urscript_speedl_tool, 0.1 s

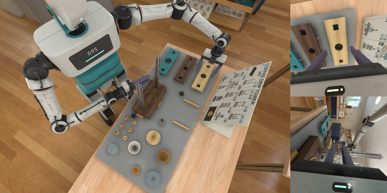R -24 812 485, 84 5 54, 8 -100 -2, 26. L 369 886 565, -8 99 -14, 87 0 -50, 100. Base. Camera 970, -4 91 40, 100 5 0

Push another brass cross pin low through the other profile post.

speedl(in_tool([-0.058, -0.019, -0.213, 0.62, -0.12, 0.79]), a=5) # right
rq_move(204) # right
speedl(in_tool([0.000, 0.000, 0.000, 0.00, 0.00, 0.00]), a=5) # left
rq_move(57) # left
set_base([0.000, 0.000, 0.00])
